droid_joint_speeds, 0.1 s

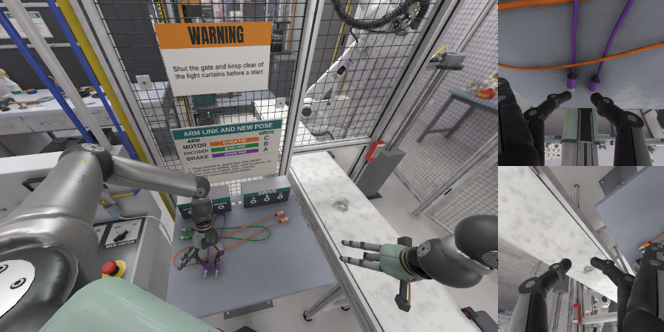R joints 104 57 -116 135 -69 -24 74, 451 -249 1085, 34 0 -94, 0 100 0, 29, tips 0 -24 145, 23 98 133, 0 22 147, -23 98 133. L joints 77 55 -117 105 -61 10 -105, 321 268 909, -39 -22 -89, 47 -89 1, 29, tips 0 24 145, 23 -103 129, 0 -23 146, -23 -103 129. Torso joints 907. Base. Head 21 42. Camera 133 31 1640, 69 27 -67, 37 -93 0

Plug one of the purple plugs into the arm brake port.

[0.00, 0.00, 0.00, 0.00, 0.00, 0.00, 0.00, 0.77, 0.000, 0.000, 0.000, 0.000, 0.000, 0.000, 0.000, 0.000, 0.000, 0.000, 0.000, 0.000, 0.15, 0.02, -0.18, 0.01, -0.04, 0.10, -0.18, 0.77, 0.000, 0.000, 0.000, 0.000, 0.000, 0.000, 0.000, 0.000, 0.000, 0.000, 0.000, 0.000, -0.001, 0.000, 0.000, 0.00, 0.00, 0.00]
